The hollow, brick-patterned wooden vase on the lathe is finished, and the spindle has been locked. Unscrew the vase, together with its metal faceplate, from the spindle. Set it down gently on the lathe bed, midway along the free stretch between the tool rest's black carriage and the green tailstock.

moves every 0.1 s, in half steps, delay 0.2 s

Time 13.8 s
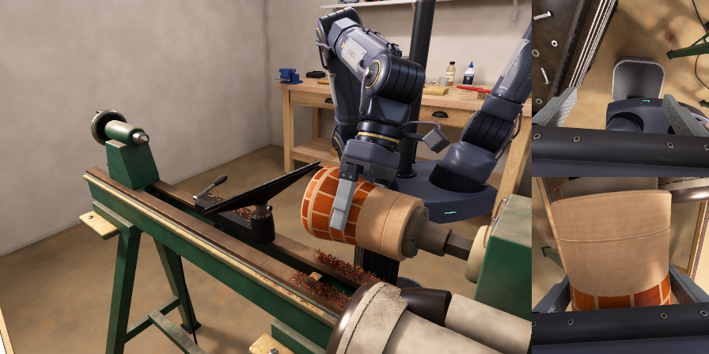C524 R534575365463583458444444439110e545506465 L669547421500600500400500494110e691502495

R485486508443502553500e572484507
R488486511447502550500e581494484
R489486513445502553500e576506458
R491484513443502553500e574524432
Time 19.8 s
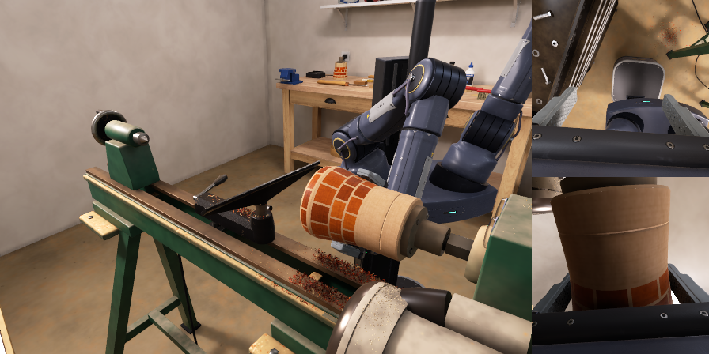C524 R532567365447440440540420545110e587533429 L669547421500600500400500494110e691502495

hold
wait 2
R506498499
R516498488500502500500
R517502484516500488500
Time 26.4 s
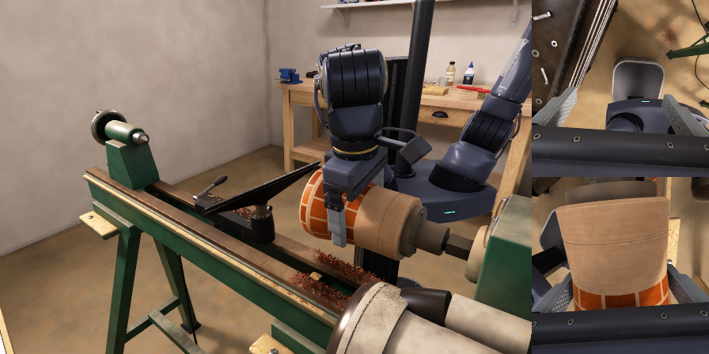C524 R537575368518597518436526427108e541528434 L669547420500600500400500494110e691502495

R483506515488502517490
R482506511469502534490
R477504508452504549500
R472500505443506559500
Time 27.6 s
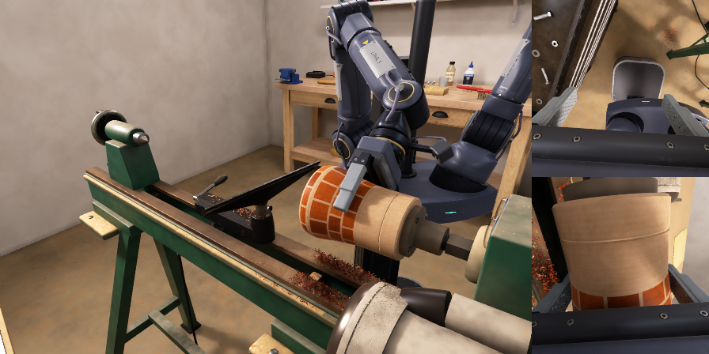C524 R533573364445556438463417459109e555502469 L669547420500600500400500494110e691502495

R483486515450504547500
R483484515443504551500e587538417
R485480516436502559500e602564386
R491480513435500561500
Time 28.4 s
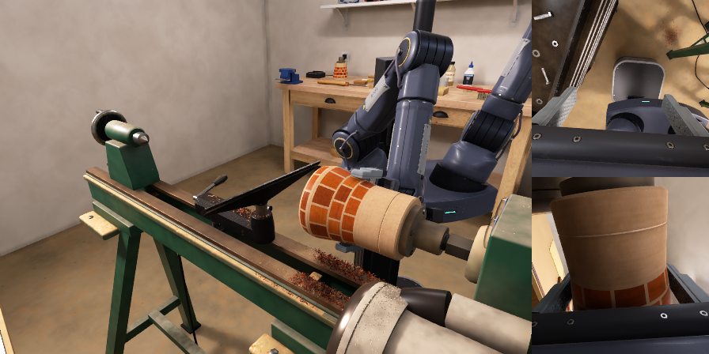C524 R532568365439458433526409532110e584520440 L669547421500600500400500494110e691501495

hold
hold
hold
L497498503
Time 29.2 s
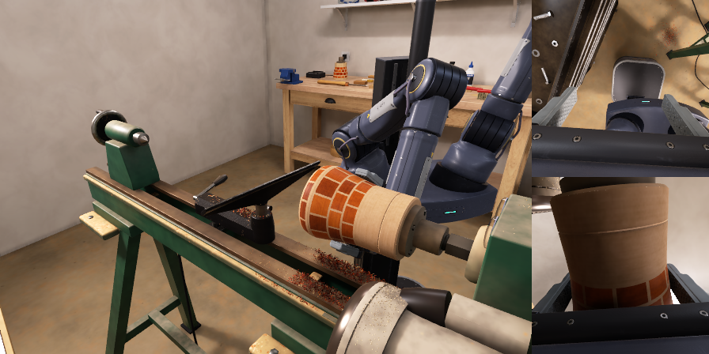C524 R532567366446440440539420546110e588533429 L669547421500600500400500494110e691501495

hold
hold
hold
hold
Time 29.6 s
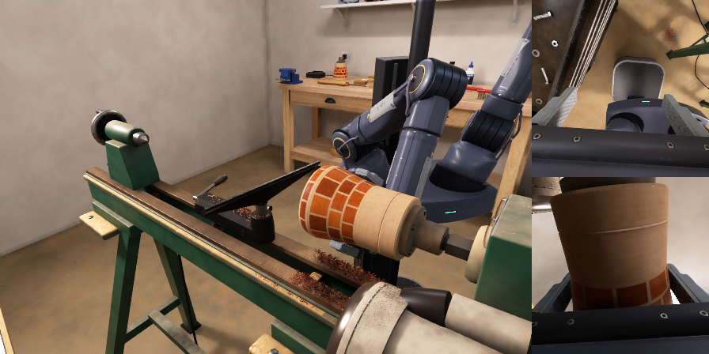C524 R532567366446440441539420546110e588533428 L669547421500600500400500494110e691501495

hold
hold
R505496495
R515496486500502502500
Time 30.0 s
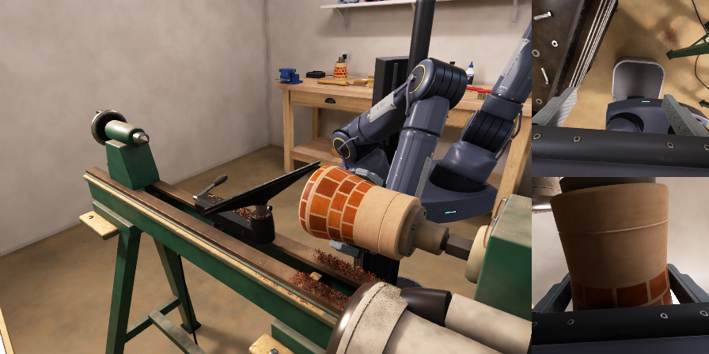C524 R532567366446440441539420546110e588533428 L669547421500600500400500494110e691501495

R516498482516500490500
R512504483535498473500
R502508493554500454500
R501514496568500440500 L499498504
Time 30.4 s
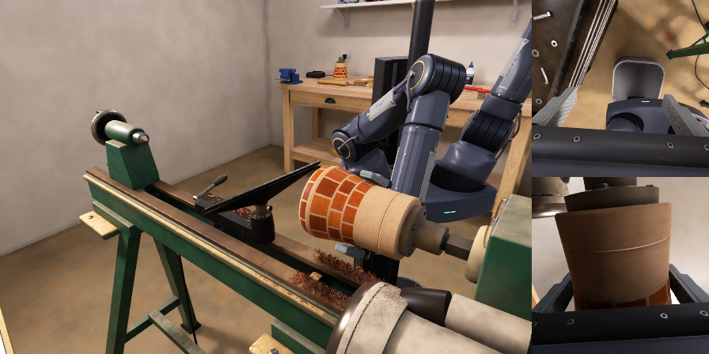C524 R534567362441453435532412535110e587527434 L669547420500600500400500494110e691501495

R503518497571500435500
R506520499568498440500
R506516501562498443500
R507514502555498449500
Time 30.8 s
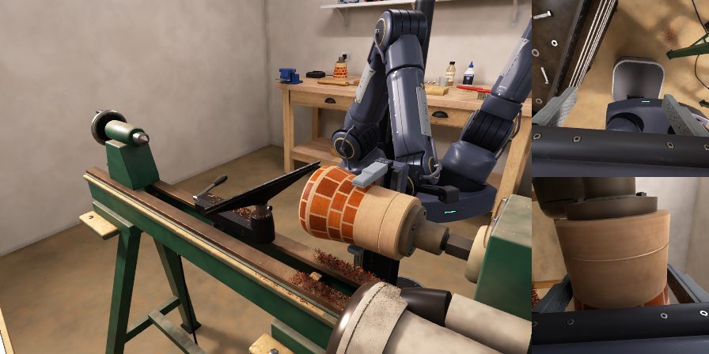C524 R534571361433515428490401489110e571506458 L669547421500600500400500494110e691501495

R507512504552498452500e418494528
R506512507554498452500e409508506
R503510512557500449500e420518487
R505510513561500446500e448524463
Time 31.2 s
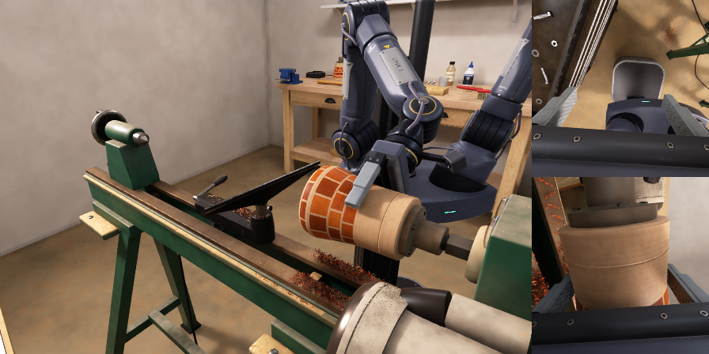C524 R535573362447563443458422454110e555504466 L669547421500600500400500494110e691502494

R509510518566500441500
R508510523569498436500
R506508523567498438500
R502504524564498441460
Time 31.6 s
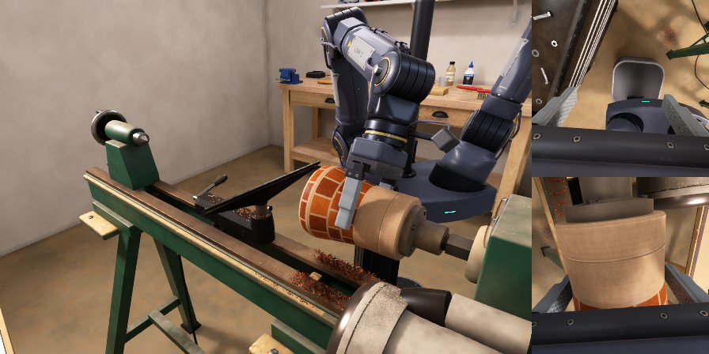C524 R537575365481596480435473429110e546510455 L669547421500600500400500494110e691501495

R501502522551498455460
R498502519537500468460
R500504516529500476500e500566440
R496504516519500487490e509540461
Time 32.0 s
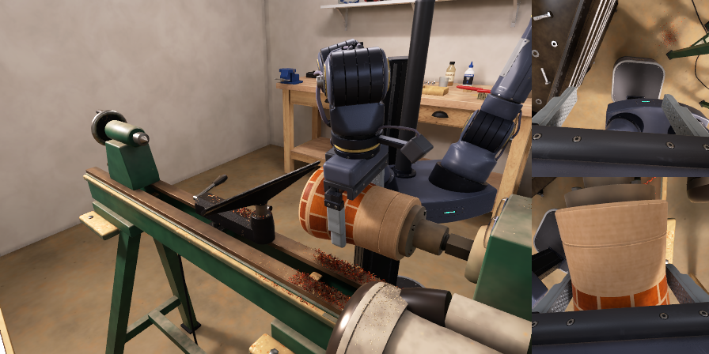C524 R537575368516598516435522427108e542526436 L669547420500600500400500494110e691501495

R490504519511500495490e507514486
R486504518498500507490 L499498504
R483506515483502523500
R480506511464504540500
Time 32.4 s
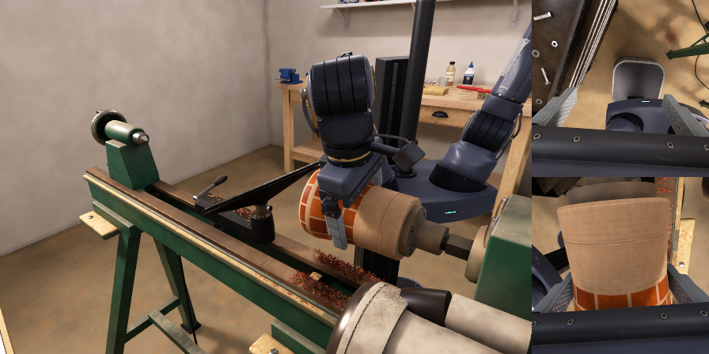C524 R537575368521595520437530428108e543530432 L669547420500600500400500494110e691501495

R477504508449504552500
R474502504441504560500
R474496504437506563500
R476492504441506560500
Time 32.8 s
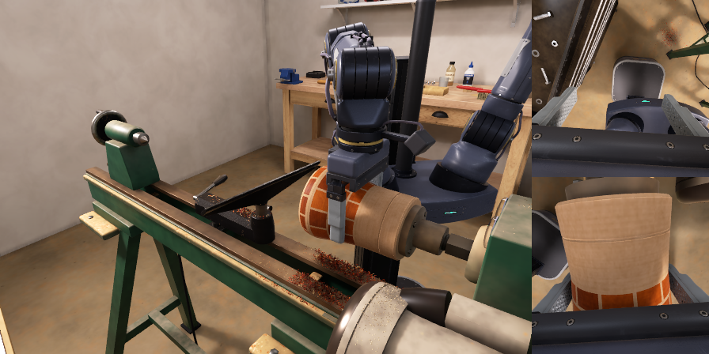C524 R535576367490599486435483426109e548510453 L669547421500600500400500494110e691502495

R477490506440504558500
R481490505444502555500
R481490507448502550500e556484527
R485490506451502545500e574490508
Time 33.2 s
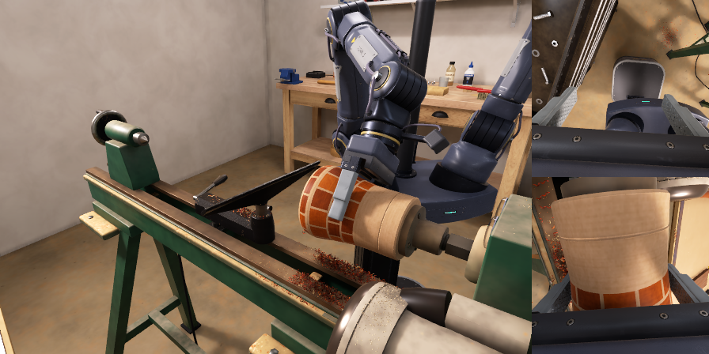C524 R533574365459578453447438442110e551504466 L669547421500600500400500494110e691502495

R485490508455502544500e576498490
R486490510454502546500e575506469
R488490509452502547500e578518450
R488486509447502552500e592538424
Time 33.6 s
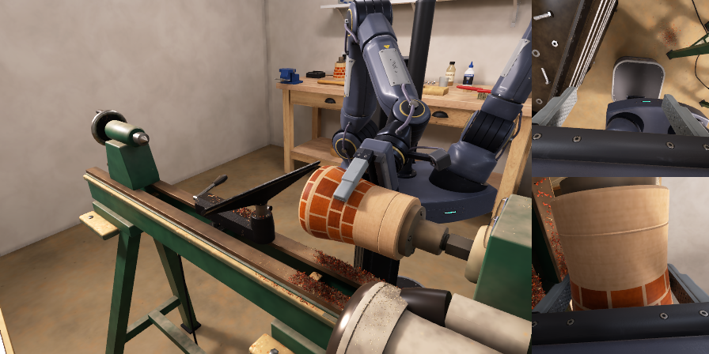C524 R531572365438538431474407472110e566502468 L669547420500600500400500494110e691502495

R490484511440502556500e604566394
R492482510433502562500
R495482512433500562500
R497484513438500559510
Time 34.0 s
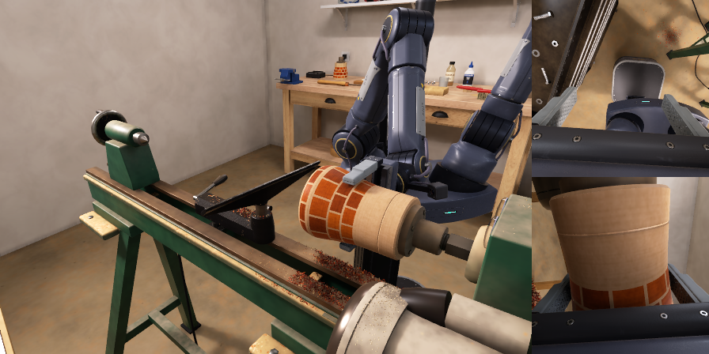C524 R531570365433492426505400507110e580508455 L669547420500600500400500494110e691502495

R497486513446500550500
R504492507464502536500
R514496497482502519500
R517500487502500501500
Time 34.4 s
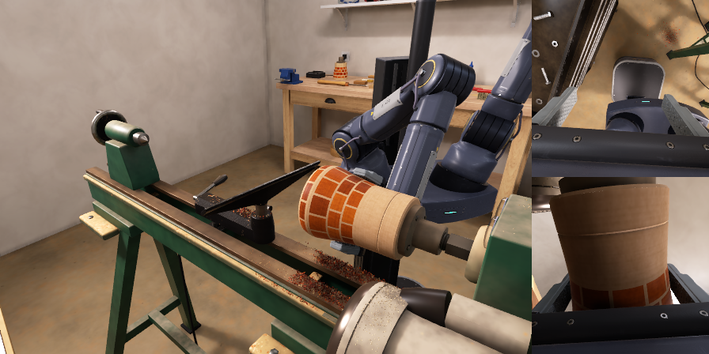C524 R532567365446440441539420545110e593535429 L669547421500600500400500494110e691502495

R517504484524498482500
R511508485544498462500
R502510493559500448500
R500514498568500440500 L497498505
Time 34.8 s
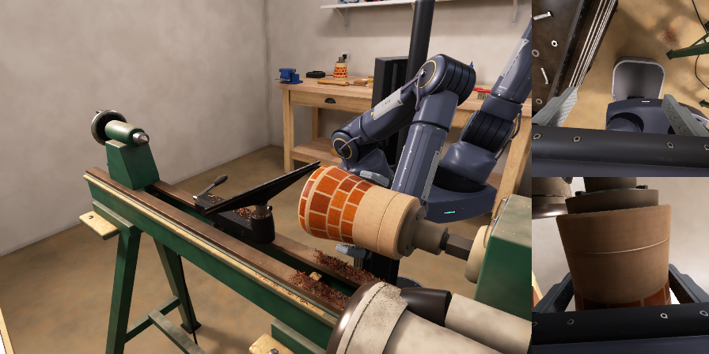C524 R534568362439458433528409532110e592526436 L669547420500600500400500494110e691502495

R502518500571500437500
R504520501564498443500
R506516501555496449500
R507512502549498455500 L500500500
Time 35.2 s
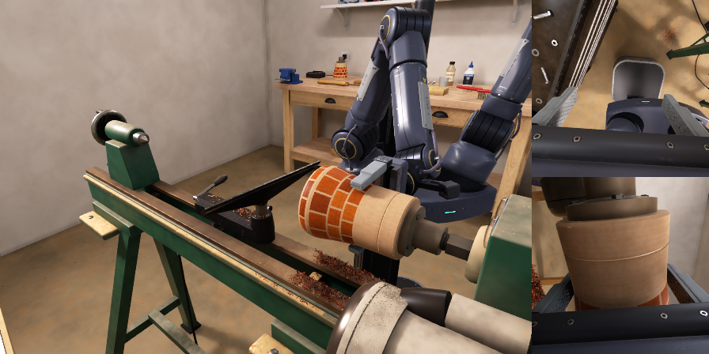C524 R534571362433520428486402485110e575505461 L669547421500600500400500494110e691502495

R507510504547498457500e417492523
R506510507549500455500e403504501
R500508510554500452500e414514486
R503510514559500448500e442522465
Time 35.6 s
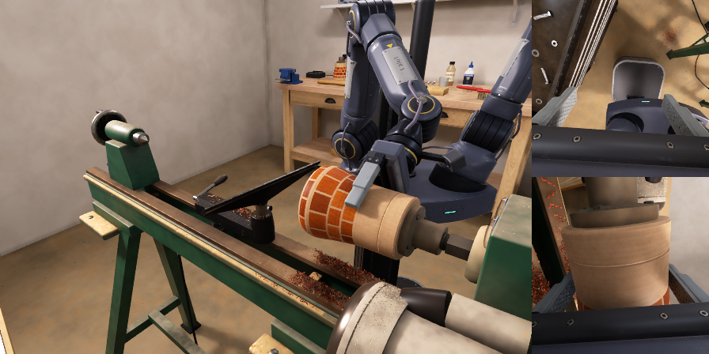C524 R536574362447563443457422454110e558503466 L669547421500600500400500494110e691502495

R508512517564498443500e465534441
R509508520567498438500
R506506523567498436500
R502504526562498441460
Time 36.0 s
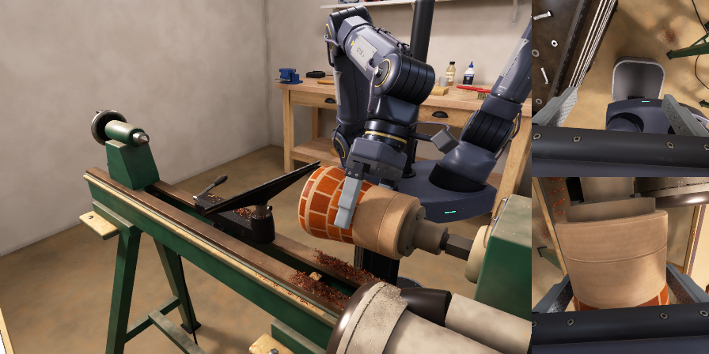C524 R536575365480596479435471429110e548509455 L669547421500600500400500494110e691502495

R500504525555498449460
R499502521548500459460
R497502519531500476500
R492502516
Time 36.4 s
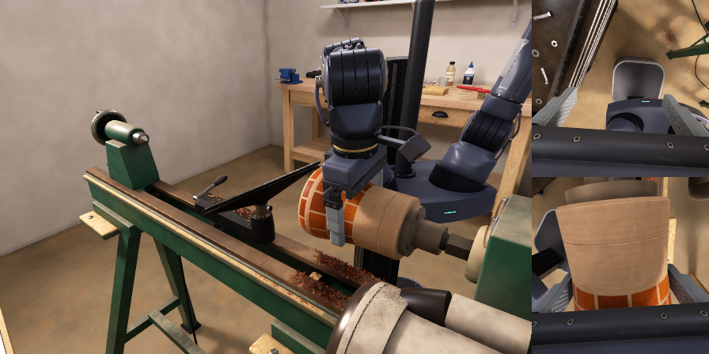C524 R536575368514598514435520427110e544522439 L669547421500600500400500494110e691502495

R487502514493500512500
R484504510476502529500
R483504506458502545500
R480500503446504555500
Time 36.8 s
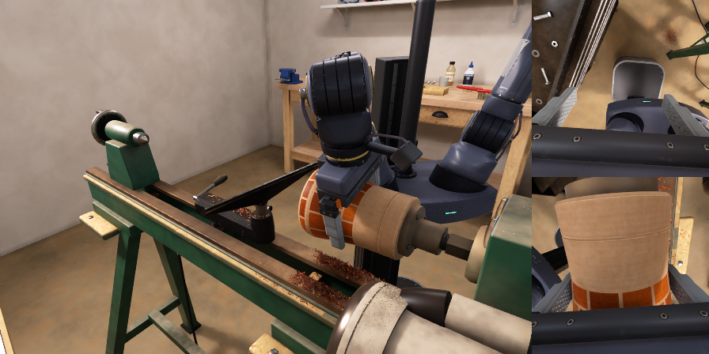C524 R536575369515598514436521426109e543524438 L669547420500600500400500494110e691502495

R480496501439504560500
R478492501435504563500
R478490503437504561500
R480488503439502560500
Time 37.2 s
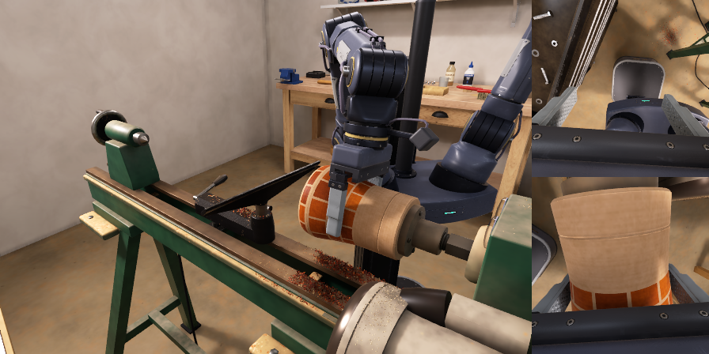C524 R534576367478594474437465430110e547507460 L669547421500600500400500494110e691502495

R483488504444502555500e545476542 L499498502
R487490505448500550500e567482523
R487490507454500546500e575490504
R488490509456500546500
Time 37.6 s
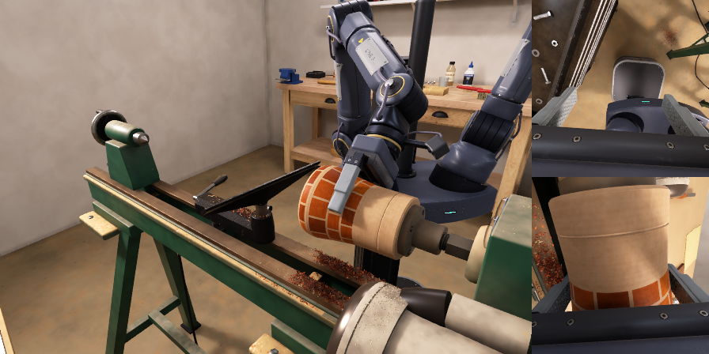C524 R532574365448562441458421455110e555502470 L669547421500600500400500494110e691502495

R488488511452502549500
R488488511450502549500
R491486513445502553500e593544411
R491482513438502559500e605574381
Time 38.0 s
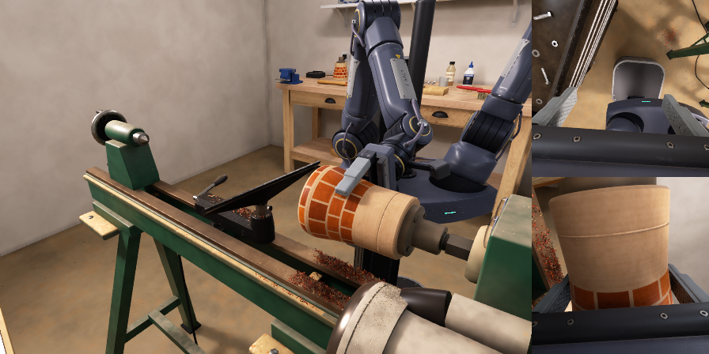C524 R531571364435522427485402485110e570504464 L669547420500600500400500494110e691502495

R493482514435502561500e602606363
R496482516433500564510
R498486517444500555500
R498490517455502544500
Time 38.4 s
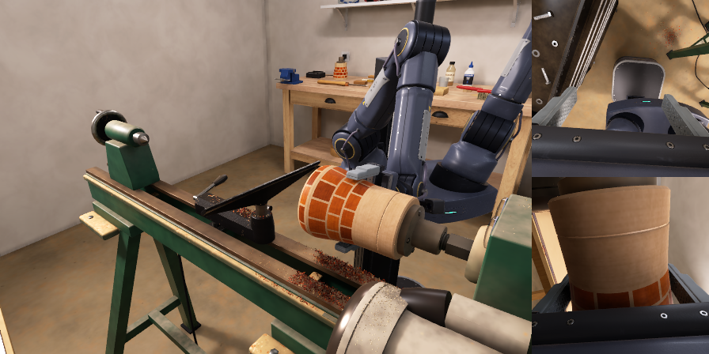C524 R531568365438463431524407529110e588522439 L669547420500600500400500494110e691502495

R498496515472502528500
hold
R495500514496502507500
hold
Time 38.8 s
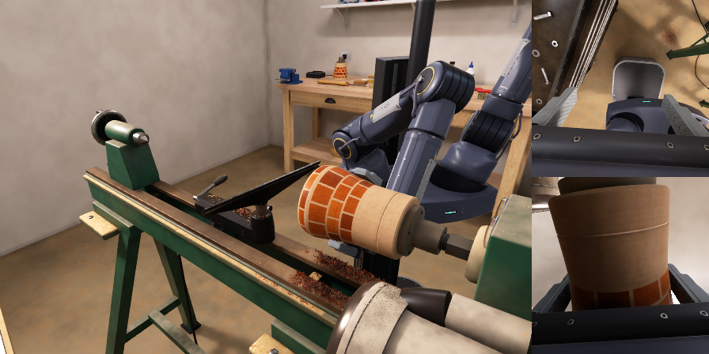C524 R532567365447438441540421547110e591535428 L669547421500600500400500494110e691502495

hold
hold
hold
hold
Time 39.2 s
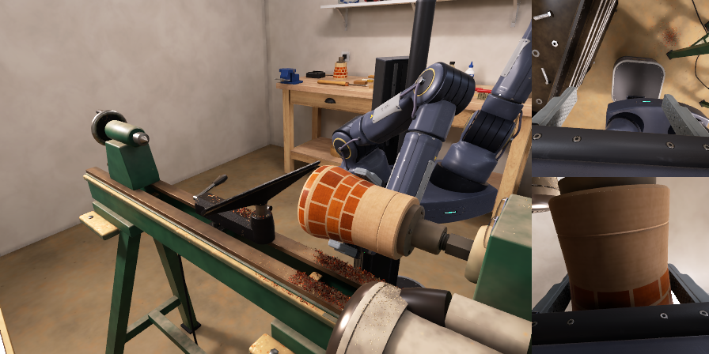C524 R532567365447438441540421547110e591536428 L669547421500600500400500494110e691502495

hold
hold
hold
hold
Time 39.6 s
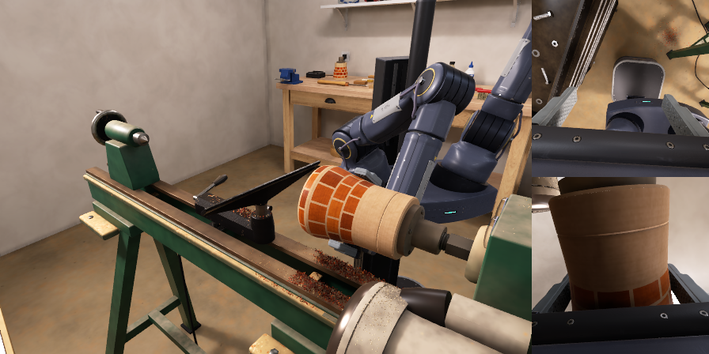C524 R532567365447438441540421547110e592536428 L669547421500600500400500494110e691502495

R507500502
R517502492500502502500
R517504487514500490500
R515508486533498473500
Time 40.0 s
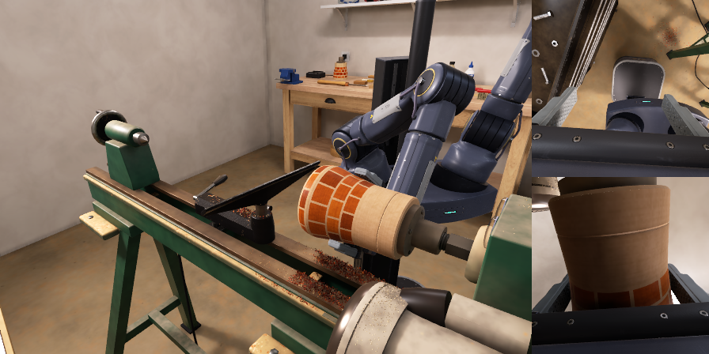C524 R532567365446438442540421547110e592536428 L669547421500600500400500494110e691502495

R507510488552500458500
R504512493563500445500
R502516500568500440500 L497498503
R502518501568500440500
